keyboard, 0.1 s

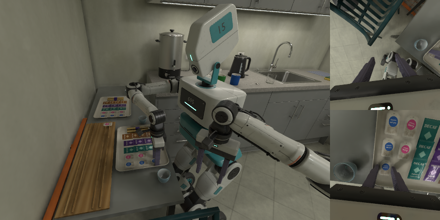R -17 633 620, 0 100 0, -22 0 97, 42. L 185 483 413, 0 100 0, -85 0 53, 70. Base. Camera 650, 2 48 88, 100 -5 0

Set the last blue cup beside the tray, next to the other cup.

R> r9 z11
